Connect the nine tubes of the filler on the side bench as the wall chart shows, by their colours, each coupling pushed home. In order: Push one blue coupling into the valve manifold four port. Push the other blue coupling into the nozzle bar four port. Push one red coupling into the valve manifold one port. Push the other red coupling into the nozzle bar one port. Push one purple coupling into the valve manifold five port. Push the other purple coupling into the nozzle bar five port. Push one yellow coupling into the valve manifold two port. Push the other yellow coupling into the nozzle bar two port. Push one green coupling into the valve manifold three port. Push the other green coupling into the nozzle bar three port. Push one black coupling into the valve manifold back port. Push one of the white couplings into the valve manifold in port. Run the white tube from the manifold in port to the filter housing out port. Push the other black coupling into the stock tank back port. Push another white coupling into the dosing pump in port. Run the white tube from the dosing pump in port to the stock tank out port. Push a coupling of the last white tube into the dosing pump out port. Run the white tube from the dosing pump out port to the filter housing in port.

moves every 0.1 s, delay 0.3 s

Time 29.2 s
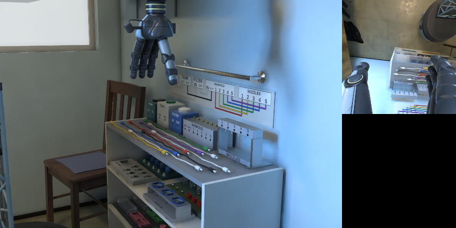C513 R483537547500600500449500586152t500408676i530590678m500590678r470590678e403384555

hold
R499501500
R499504500e500505500
R500509500e500510500
R500514501e500514500
R500517500e500517500
R500522500e501521500
R500525500e502524500
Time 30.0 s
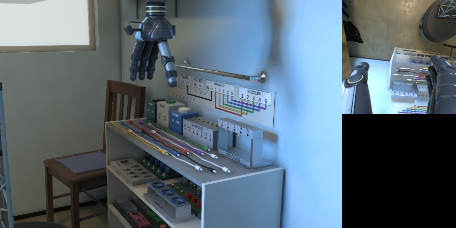C513 R483539547500600500449500586152t500408676i530590678m500590678r470590678e403386555

R500525501e501524500
R500523501e500523500
R499521500e500521500
R499520500e500520500
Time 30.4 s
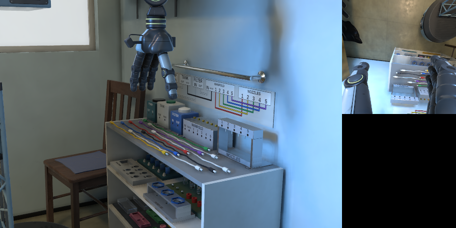C513 R483548547500600500449500586152t500408676i530590678m500590678r470590678e404395555

R500519500e500520500
R500520501e500521500
R500521500e500521500
R500520500e500521500
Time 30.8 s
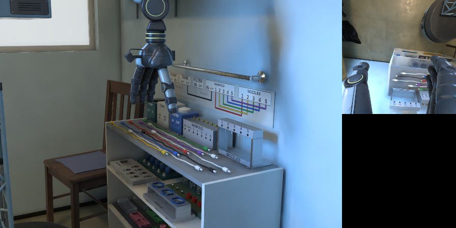C513 R483558547500600500449500586152t500408676i530590678m500590678r470590678e404405555

R500520500e500521500
R500521501e500521500
R500521501e500521500
R500521500e500521500
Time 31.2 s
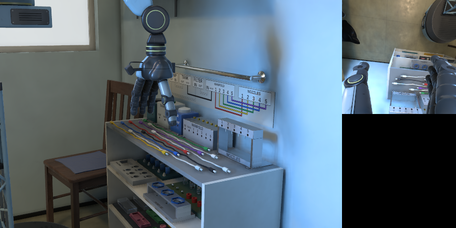C513 R483567547500600500449500586152t500408676i530590678m500590678r470590678e404414555

R500520500e500520500
R500520500e500520500
R500520500e500520500
R499520500e500520500
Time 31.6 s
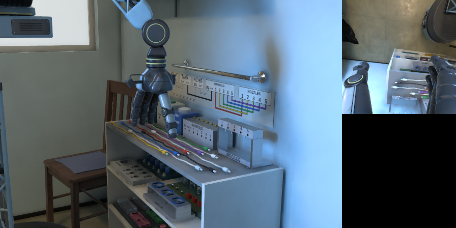C513 R483577547500600500449500586152t500408676i530590678m500590678r470590678e404424555

R499519500e500519500
R500518500e500519500
R500519500e500519500
R500519500e500519500
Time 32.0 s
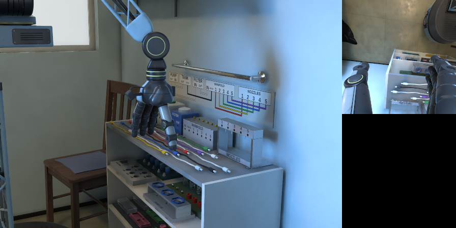C513 R483586547500600500449500586152t500408676i530590678m500590678r470590678e404432555

R500518501e500519500
R500518501e500518500
R500517500e500517500
R500514500e499515501
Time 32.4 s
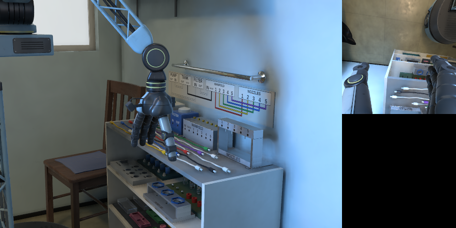C513 R483594547500600500449500586152t500408676i530590678m500590678r470590678e404441555

R500510500e498512501
R499505500e498507500
hold
hold
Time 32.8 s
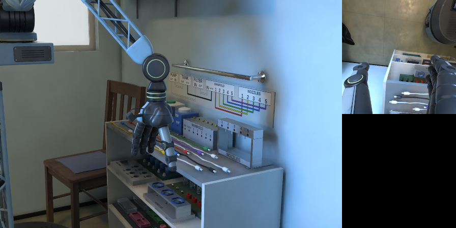C513 R483601547500600500449500586152t500408676i530590678m500590678r470590678e404448555

hold
hold
hold
Ri500502499r500502499
Ri500511495r500511495
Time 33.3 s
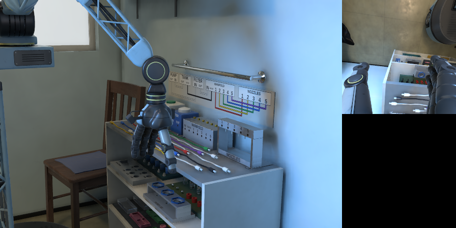C513 R483602547500600500449500586152t500408676i530590678m500590678r470590678e403450555

Ri500517491r500517491
Ri500523487r500523487
Ri500521487r500521487
Ri500518487r500518487
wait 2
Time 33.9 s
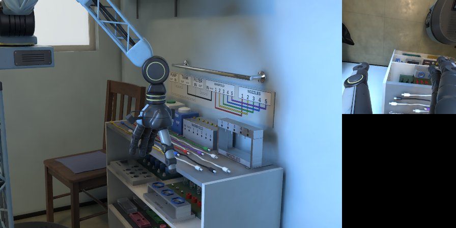C513 R483602547500600500449500586152t500407676i530607670m500590678r470607670e403450555

hold
R497495513500502500500t500504500m500497500
R493490526500504500500t500507500m500493500
R490485539500505500500t500509500m500491500
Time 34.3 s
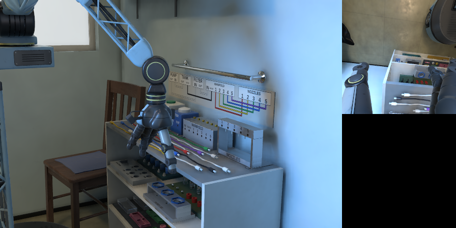C513 R483602547500600500449500586152t500407676i530624657m500590678r470624657e403450555

R487484548500506500500t500510499m500490499
R486484552500508500500t500510499m500490499
R486484554500508500500t500508500m500490500
R486485554501507501500t500507500m500490500
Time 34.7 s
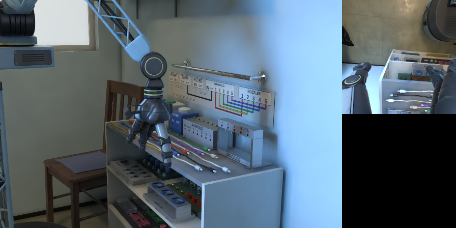C513 R480599557500600500453500588145t500414676i530625657m500583679r470625657e404442560

R486487553501507501500t500506500m500490500
R487489554501508501500t500507500m500489500
R487490555501508501500t500507500m500489500
R486491554500507501500t500508500m500489500
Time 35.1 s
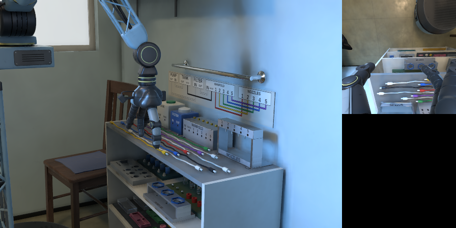C513 R475592580501600500464501593122t500425676i530625657m500570678r470625657e409428573

R486491554500507500500t500508500m500489500
R487493555501508500500t500509500m500489498
R487494555501508501500t500509500m500489493
R487495555500507501500t500509500m500489488e513488541
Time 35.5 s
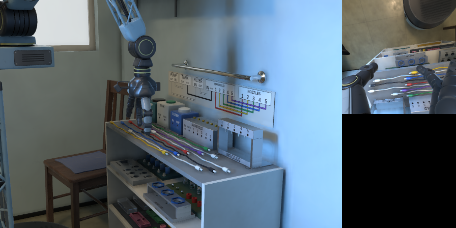C513 R469587604500600500475500597100t500433676i530625657m500556678r470625657e415417589

R487497555500507501500t500509500m500490485e512489544
R487498555501507500500t500509499m500490489e511492542
R487498553500507500500t500509495m500490494e511493541
R489499550500507500500t500510490m500490498e510494543
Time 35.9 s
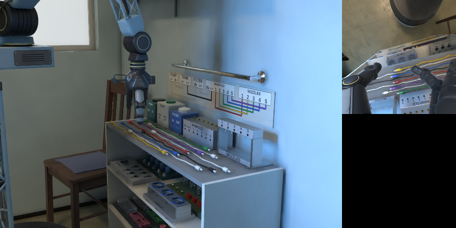C513 R464585628500600500487500599075t500442676i530625657m500541671r470625657e422409609

R489501549500507501500t500511486m500489500e509497545
R489502548500506501500t500510486m500489500e508499545
R490503546499506501500t500510491m500495500
R491504545499506501500t500508496m500496500
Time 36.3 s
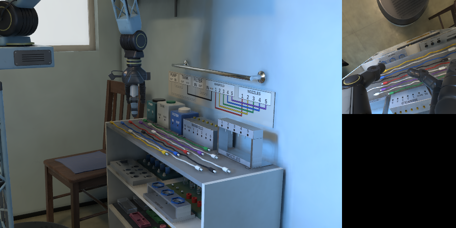C513 R459584651501600499499501600051t500454672i530625657m500528660r470625657e427406629

R491505545499506501500t500507499
R490506546498506500500t500506500
R490507547497506500500t500506501
R490509550497507501500t500506500
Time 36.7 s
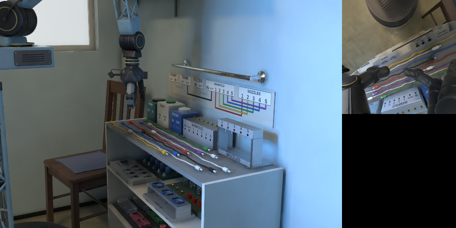C513 R455585671499600498509502600029t500467657i530625657m500519660r470625657e430405649

R491510548497507501500t500505500
R492510546497506501500t500505500
R491511545497505501500t500500499m500499500e498513544
R492511544497505501500t500502499i500499501m500495498r500499501e494513549
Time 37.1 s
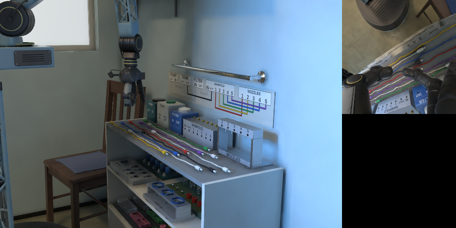C513 R452588692498600494519506598020t500474658i530625657m500518660r470625657e432408671

R492512543497506501500t500501500i500500499m500501500r500499500e491514551
R492513544496506500500t500501500i500499500m500499500e489516552
R492516546496506500500t500502500i500502498m500502501r500502498e487519553
R493515544496506500500t500502500e485519549
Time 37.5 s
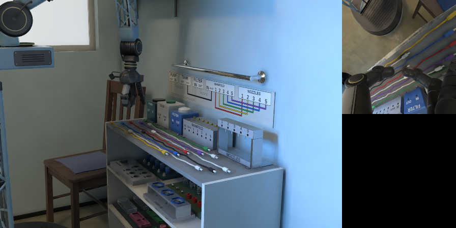C513 R448593712495599490528511595016t500477657i530625657m500516660r470625657e431414691

R494512536497504500500i500505496r500505496e487516538
R496508523498502500500r500504496e491511525
R498503510r500502498e495505511
Re498501502
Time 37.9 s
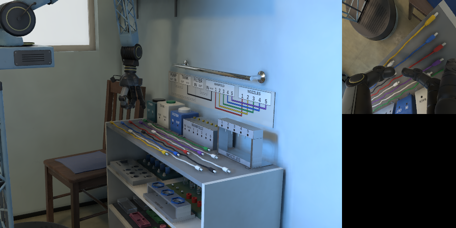C513 R445600731493598484537518591014t500479658i530622660m500517660r470622660e426422713

R500499499501500500500
hold
hold
R502508499
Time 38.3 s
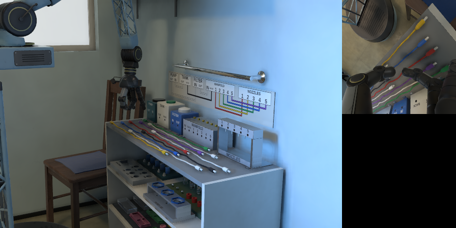C513 R444602737493598482538520590014t500480658i530625657m500517660r470625657e424425720

R504516497
R507524495
R507528495500501500500
R505526495
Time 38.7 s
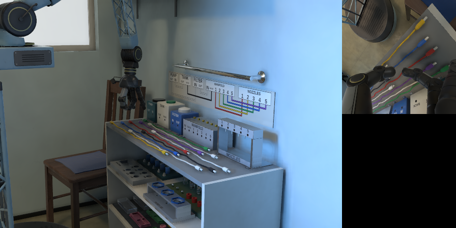C513 R444603737493598483538519590014t500480658i530625657m500517660r470625657e425426720

R503521497
R501515497
R501510497
R502506496
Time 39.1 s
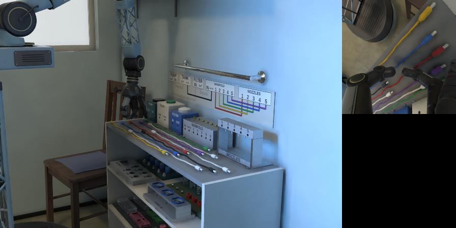C513 R447614735492598482539519590014t500480658i530625657m500517660r470625657e430435722

R502503495
R503501494
R505500491
R507500487
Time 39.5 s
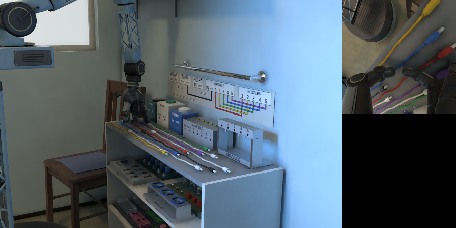C513 R448619734492598482539519590014t500480658i530625657m500517660r470625657e432439723

R508500484
R509500483
R509500483
R509500482
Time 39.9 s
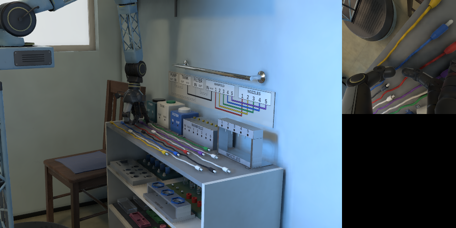C513 R450619730492598483539519590014t500480658i530625656m500517660r470625657e434439721

R509499482
R509499482
R509500483
R507500488
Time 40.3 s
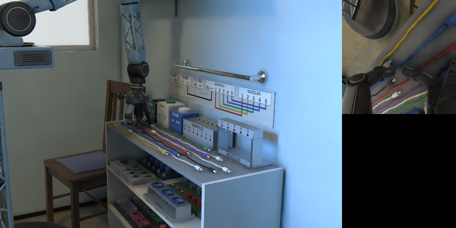C513 R454620722492598483539519590014t500480658i530625656m500517660r470625657e437439716

R504500492
hold
R500498500
R499492502
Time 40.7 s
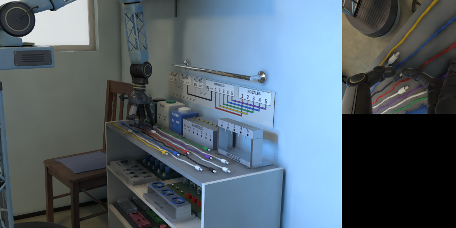C513 R457619715492598483539519590014t500480658i530625656m500517660r470625656e440439711

R498485504
R498479504
R498476503
R498484501
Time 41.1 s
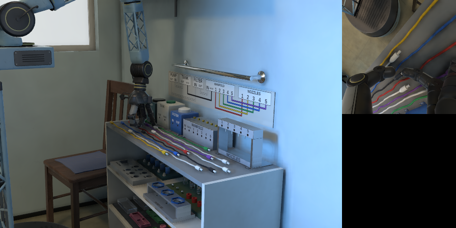C513 R457618715492598483539519590014t500480658i530625656m500517660r470625657e439437711

hold
hold
hold
R500499501501493501500
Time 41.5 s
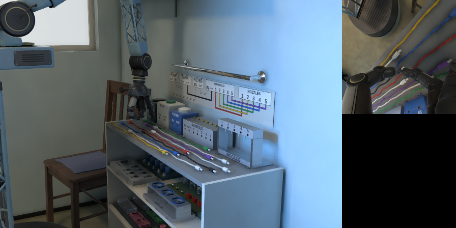C513 R456609716493598483539519590014t500480658i530625656m500517660r470625656e436430708

R499499501502486502500
R498499501503479503500
R498498502503474504500
R498498503504472504500
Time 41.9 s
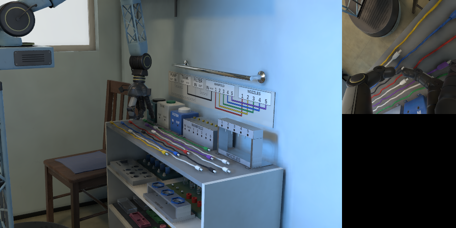C513 R456609716492598483535519592014t500480658i530625656m500517660r470625657e436430708

R497498503504472503500
R497498503504472503500
R497498504504472503500
R497498504504472503500
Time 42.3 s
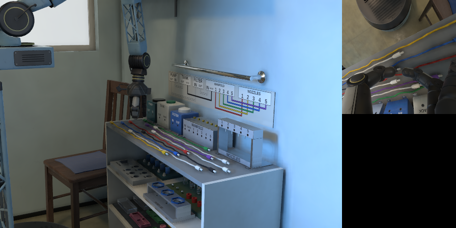C513 R456609717493599485499515599014t500480658i530625656m500517660r470625657e438429702

R496498504503472503500
R495499505503472503500
R496499505504471502500
R497499506504471502500
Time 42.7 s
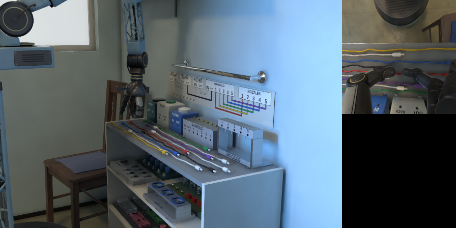C513 R454608719495599488456508590014t500480658i530625656m500517660r470625657e441429696

R496498506503472502500
R495499507503472501500
R495499508503472501500
R494499509503472501500
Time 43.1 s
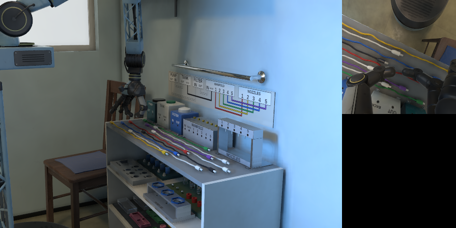C513 R453607721496600491422502562014t500480658i530625656m500517660r470625657e443429691

R494499510503472501500
R493499511503472501500
R492499513503472501500
R490500517503472500500
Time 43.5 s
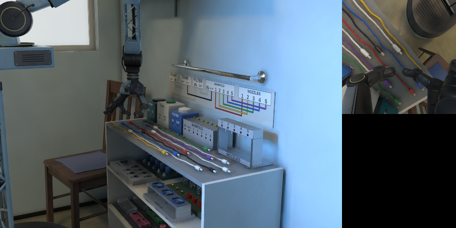C513 R450607725497600494403499523014t500480658i530625656m500517660r470625657e445430688

R488502521503473500500
R486510527502479500500
R487519530501487500500
R491524523
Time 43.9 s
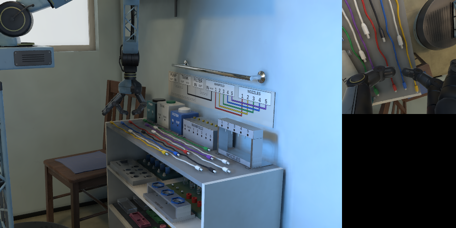C513 R447607731498600497402498479014t500480658i530625656m500517660r470625657e446431687

R496522512
R499513503501500500500
hold
hold
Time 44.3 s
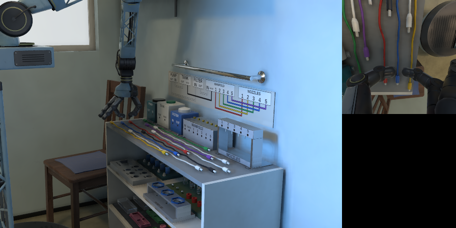C513 R442614743498600498409498458014t500480658i530625656m500517660r470625657e447439696

hold
R498503505501499497500
R495507511503498494500e481495535
R491509514504498493500e477496541
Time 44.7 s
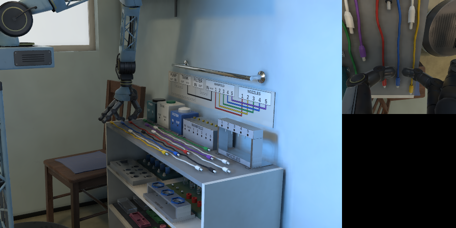C513 R442617743498600499409498458014t500480658i530625656m500517660r470625657e448442698

R492509510503498495500
R496509506e499509510
R499507503500500499500e505509500
R500503501
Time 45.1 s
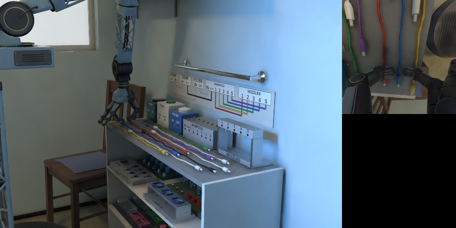C513 R440620747505600503410506456014t500480658i530625656m500517660r470625657e442441709

hold
hold
R500500500
R500502500
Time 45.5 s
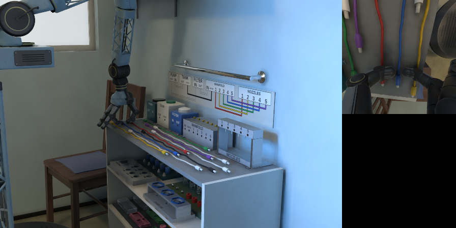C513 R439623749507600503411508455014t500480658i530625656m500517660r470625657e442443712

R499503500
R500504500
R500504500
R500504500
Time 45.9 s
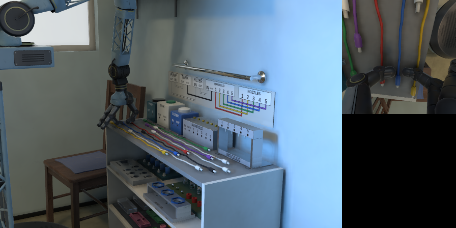C513 R439623749507600503411508455014t500480658i530625656m500517660r470625657e442444712

R500503500
R500500500m500501500
hold
R500500500m500501501
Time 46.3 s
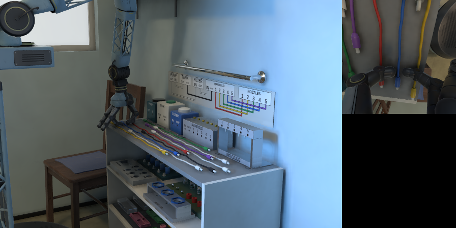C513 R439625749507600503411508455014t500480658i530625656m500517660r470625657e443445712

Rm500501501
hold
hold
R499501502499501503500e502502498
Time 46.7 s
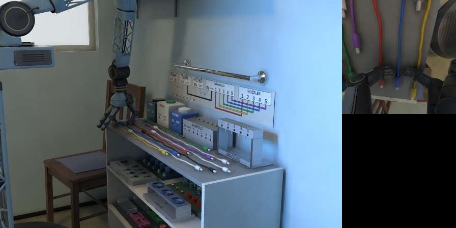C513 R439624749507600503411508455014t500480658i530625656m500517660r470625657e442445712

R499502504498502506500m500502501e506506494
R499502505497502506500e513511486
R499501505498502505500t500503500m500497500e514511484
Rt500505500m500495500
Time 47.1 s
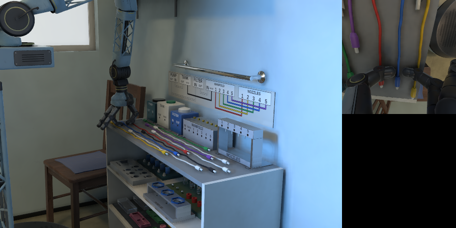C513 R438625750504600502410505456014t500480658i530625656m500517660r470625657e443445712

Rm500495500
Rt500504500m500495500
Rt500504500m500495500
Rt500504500m500495500
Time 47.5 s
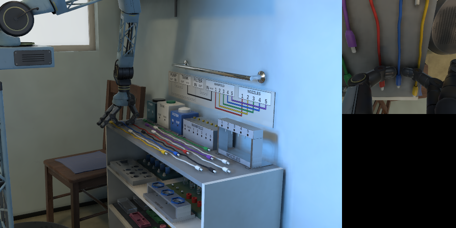C513 R438625751499600500409499458009t500482658i530625656m500514660r470625657e447449707

Rt500504500m500495500
Rt500505500m500494500
Rt500500499m500497499
Rt500507495i500497503m500488492r500496503
